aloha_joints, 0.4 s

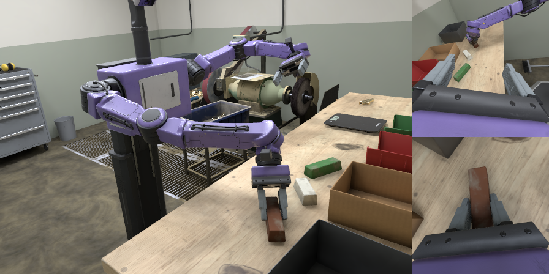R joints 76 2 112 32 -8 98 52, 752 -212 25, 42 -53 -74, -79 -62 0, 39. L joints 147 72 33 92 19 -75 90, 532 282 260, 24 -93 -29, -90 -10 -43, 94. Torso joints 738. Camera 1071 -793 503, -62 69 -37, 76 65 -7
[2.559, 1.252, 0.572, 1.611, 0.327, -1.316, 1.570, 1.00, 1.329, 0.039, 1.963, 0.557, -0.138, 1.718, 0.909, 0.42, 0.738]

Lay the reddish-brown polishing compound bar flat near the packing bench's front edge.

[2.564, 1.258, 0.570, 1.616, 0.322, -1.315, 1.573, 1.00, 1.292, 0.212, 1.938, 1.011, -0.178, 1.912, 0.803, 0.31, 0.738]
